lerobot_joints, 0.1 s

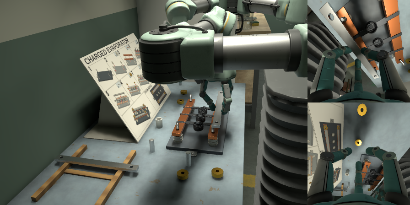R joints 98 44 -97 103 -118 106 43, 499 -233 965, 0 0 -100, -95 32 0, 40, tips 0 -28 147, 25 14 147, -24 14 147. L joints 89 11 -87 122 -126 112 75, 335 -16 946, -2 -2 -100, 100 1 -2, 29, tips 0 14 147, 21 -16 147, -22 -15 146. Torso joints 352. Base. Camera 272 738 1289, 31 -87 -39, -95 -30 -8
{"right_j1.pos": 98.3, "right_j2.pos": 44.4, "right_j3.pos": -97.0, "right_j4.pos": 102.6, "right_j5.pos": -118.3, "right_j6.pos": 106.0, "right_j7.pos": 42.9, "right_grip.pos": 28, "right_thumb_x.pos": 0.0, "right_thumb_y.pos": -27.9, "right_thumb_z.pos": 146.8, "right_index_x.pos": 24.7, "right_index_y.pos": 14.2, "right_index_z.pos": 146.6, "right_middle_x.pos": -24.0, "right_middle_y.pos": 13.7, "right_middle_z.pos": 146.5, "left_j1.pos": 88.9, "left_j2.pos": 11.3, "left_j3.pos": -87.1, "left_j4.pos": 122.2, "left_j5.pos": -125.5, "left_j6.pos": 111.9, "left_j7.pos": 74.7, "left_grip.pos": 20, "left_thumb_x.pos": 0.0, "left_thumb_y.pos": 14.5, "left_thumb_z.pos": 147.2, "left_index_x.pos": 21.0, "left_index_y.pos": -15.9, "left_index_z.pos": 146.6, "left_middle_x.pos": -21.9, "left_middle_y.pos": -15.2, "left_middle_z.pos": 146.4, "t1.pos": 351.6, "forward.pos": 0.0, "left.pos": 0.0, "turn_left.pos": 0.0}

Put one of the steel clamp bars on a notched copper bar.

{"right_j1.pos": 98.3, "right_j2.pos": 44.4, "right_j3.pos": -97.0, "right_j4.pos": 102.6, "right_j5.pos": -118.3, "right_j6.pos": 106.0, "right_j7.pos": 42.9, "right_grip.pos": 28, "right_thumb_x.pos": 0.0, "right_thumb_y.pos": -27.3, "right_thumb_z.pos": 146.4, "right_index_x.pos": 24.9, "right_index_y.pos": 14.3, "right_index_z.pos": 146.4, "right_middle_x.pos": -24.4, "right_middle_y.pos": 13.8, "right_middle_z.pos": 146.6, "left_j1.pos": 89.1, "left_j2.pos": 10.8, "left_j3.pos": -87.2, "left_j4.pos": 120.6, "left_j5.pos": -125.3, "left_j6.pos": 111.6, "left_j7.pos": 73.7, "left_grip.pos": 10, "left_thumb_x.pos": 0.0, "left_thumb_y.pos": -6.7, "left_thumb_z.pos": 135.0, "left_index_x.pos": 17.0, "left_index_y.pos": -1.8, "left_index_z.pos": 142.8, "left_middle_x.pos": -17.6, "left_middle_y.pos": -1.9, "left_middle_z.pos": 142.4, "t1.pos": 351.6, "forward.pos": -0.2, "left.pos": -0.1, "turn_left.pos": 0.0}
